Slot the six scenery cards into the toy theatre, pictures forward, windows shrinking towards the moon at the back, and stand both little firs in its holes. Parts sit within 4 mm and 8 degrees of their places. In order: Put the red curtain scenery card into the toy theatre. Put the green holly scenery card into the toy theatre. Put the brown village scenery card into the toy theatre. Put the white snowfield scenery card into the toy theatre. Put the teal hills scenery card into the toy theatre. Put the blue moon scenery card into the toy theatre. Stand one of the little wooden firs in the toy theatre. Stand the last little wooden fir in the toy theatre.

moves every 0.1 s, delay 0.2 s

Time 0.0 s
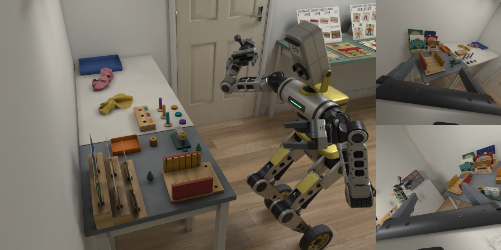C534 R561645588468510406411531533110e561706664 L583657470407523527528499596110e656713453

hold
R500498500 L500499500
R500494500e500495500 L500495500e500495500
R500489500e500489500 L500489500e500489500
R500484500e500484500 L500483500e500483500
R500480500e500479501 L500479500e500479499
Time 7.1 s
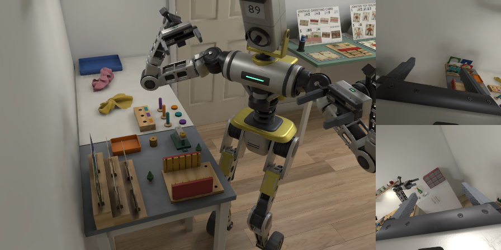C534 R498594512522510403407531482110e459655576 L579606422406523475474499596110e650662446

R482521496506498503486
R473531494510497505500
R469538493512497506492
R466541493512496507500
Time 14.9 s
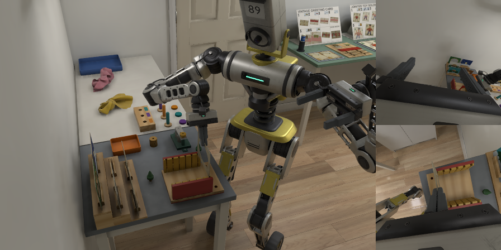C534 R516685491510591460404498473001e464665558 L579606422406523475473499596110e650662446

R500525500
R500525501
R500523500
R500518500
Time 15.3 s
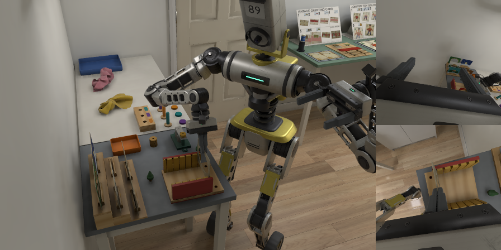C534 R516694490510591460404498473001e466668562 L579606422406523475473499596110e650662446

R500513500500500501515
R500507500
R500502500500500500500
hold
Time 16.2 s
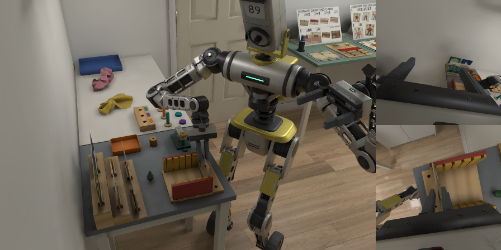C534 R516701491509591461404498473016e467671566 L579606422406523474473499596110e650662446

R500474500
R500484500
hold
hold
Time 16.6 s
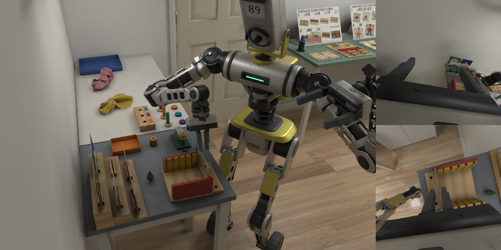C534 R516689491509591460404498473016e465667561 L579606422406523474473499596110e650662446

hold
B500500504
B500500517
B500500535
R501500499 L502500500 B500500551
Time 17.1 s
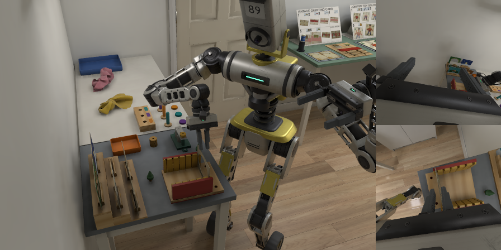C534 R517689490510591461404498472016e465667560 L580606422406523474473499596110e650662446

B500500560
B500500562
L500500500 B500500557
B500500545
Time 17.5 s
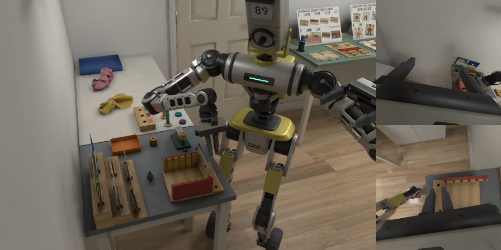C534 R527689480516591463410498457016e465667543 L600606423412523459458499591110e664662457

B500500528
L499500500
R499500501 L498500500
hold
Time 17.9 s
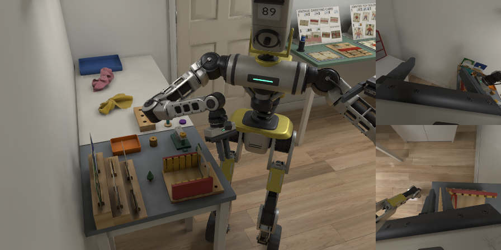C534 R536689475520591465415498447016e467667527 L615606426417523449448499585110e676662469

hold
hold
R487498497500501500500
R473496495500502499500
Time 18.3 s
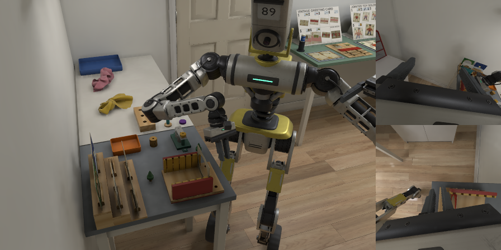C534 R535689475520591464415498447016e467667528 L614606426417523450448499585110e676662469

R460495492500502499500
R452494491499503499503
R448493490499503499500
R448493490499503499500
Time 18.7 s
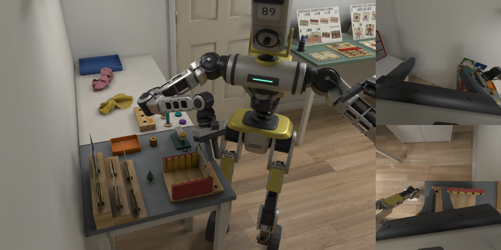C534 R522687472520591464414499450016e462663535 L614606426417523450448499585110e676662469

R448493489499504499500
R448493489500504499500
R447493489500503499500
R447493489499503499500
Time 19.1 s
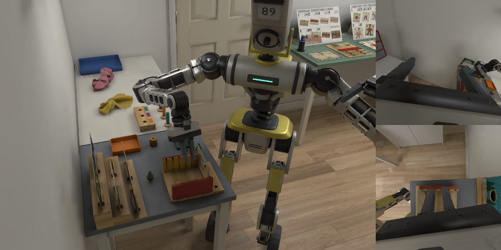C534 R500684468519590462411500454019e455656548 L614606426417523450448499585110e676662469

R448493490499504499500
R448493490499504500503
R448493490500503500500
R447493490500503499500
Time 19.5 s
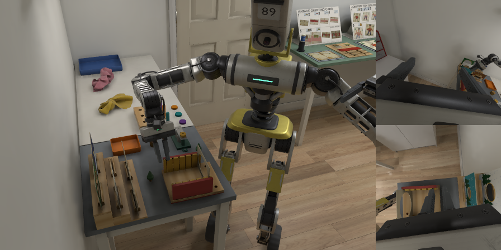C534 R477681463519590460409501459019e454651554 L614606426417523450448499585110e676662469

R448493489499503499500
R448494489499504500500
R448493489499504500500
R448493490500504499503
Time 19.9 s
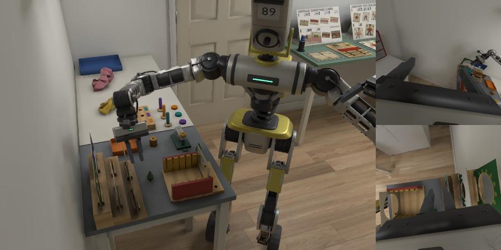C534 R454678459519589459407502463022e453650551 L614606426417523450448499585110e676662469

R449494490500504499500
R451495490499503500500
R458497491499503500500
R467501493
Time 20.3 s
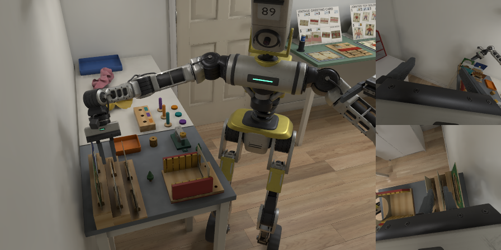C534 R432675455519588457405504468025e454647541 L614606426417523450448499585110e676662469

R481506495
R492509498501501501500
R498506499
hold
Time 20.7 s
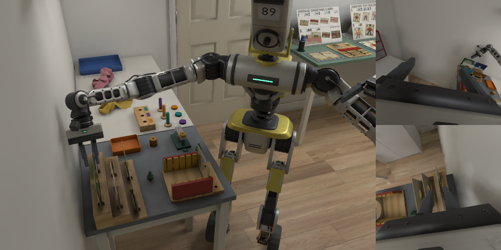C534 R420676452518588456405505469025e457642530 L614606426417523450448499585110e676662469

hold
hold
R502511498499500501500
R505522496499500502500
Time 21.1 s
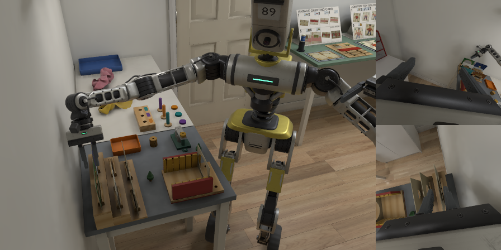C534 R420677452518588457405504470025e457643529 L614606426417523450448499585110e676662469

R506525495499500503500
R505520496
R503512498499500501500
hold
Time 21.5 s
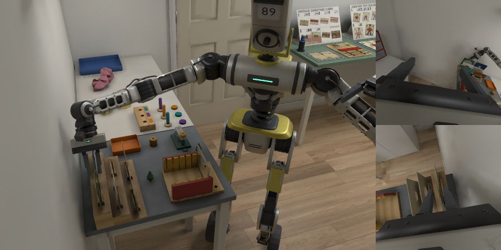C534 R422685450515588455405501470025e457647532 L614606426417523450448499585110e676662469

hold
R500500500500500500475
R500500500
hold
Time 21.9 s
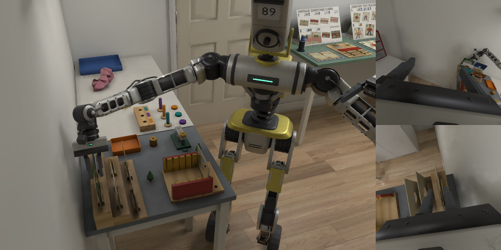C534 R423687450514588455405500470025e457649533 L614606426417523450448499585110e676662469

hold
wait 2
R500490500
R500480500
R500471500
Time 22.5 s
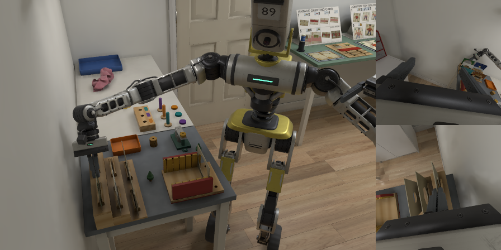C534 R423687450514588455405500470001e457649533 L614606426417523450448499585110e676662469

R501467500
R503459501
R507455503
R520465509500501500500
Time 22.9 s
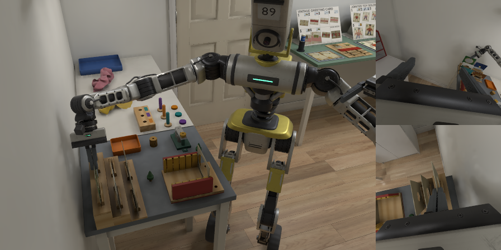C534 R423676450514588455405500470001e456644532 L614606426417523450448499585110e676662469

R535482516
R543498520500501500500
R546508520
R548512520
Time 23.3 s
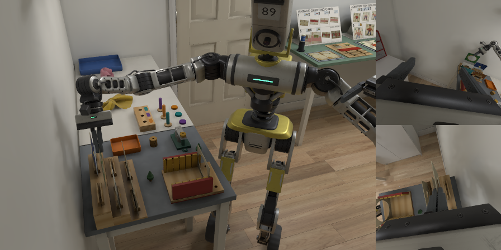C534 R431662454513588455404500471001e454642538 L614606426417523450448499585110e676662469

R547512520500501499500
R544512520
R541511518
R534509514
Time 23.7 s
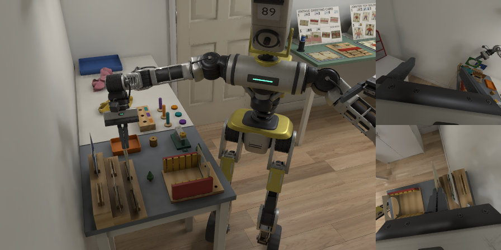C534 R451666462512588454404499473001e452644554 L614606426417523450448499585110e676662469

R526507511501500499500
R514504506
R505502502500500499500
hold
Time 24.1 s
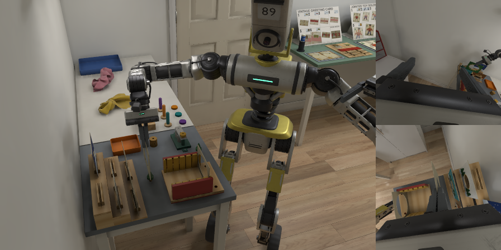C534 R465669469512588454404499473001e452643562 L614606426417523450448499585110e676662469

hold
B500500499
B500500489
B500500473
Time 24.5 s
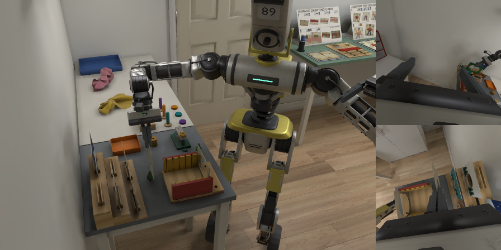C534 R466670469513588454404500473001e452642563 L614606426417523450448499585110e676662469

R499500501 L499500500 B500500455
R498500501 L498500500 B500500444
R499500501 B500500441
B500500447
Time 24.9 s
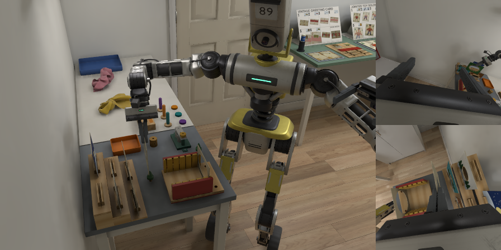C534 R461670478509588454402500481001e453642573 L605606424413523456454499589110e670662462

B500500459
B500500476
L501500500
R501500498 L502500500
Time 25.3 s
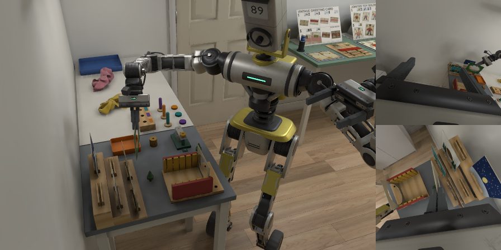C534 R451670498502588453400500496001e459642593 L584606422407523470469499595110e655662449

hold
hold
hold
R515502497500498500500
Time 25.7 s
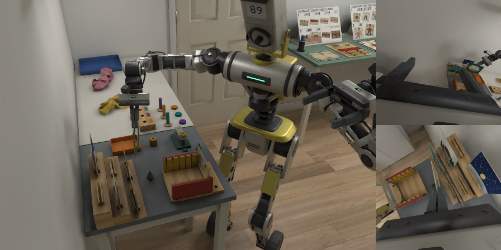C534 R451670499501588453400500497001e459643594 L583606422407523471470499595110e653662448

R531505494500496500500
R544507492500495500500
R550507491500495500500
R554508490500494500500
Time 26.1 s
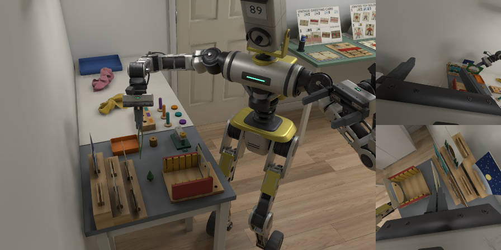C534 R457671498503588453400500494001e459643593 L583606422407523471470499595110e653662448

R554508490500493500500
R554508490500493500500
R554508490500494499500
R552507490500494499500
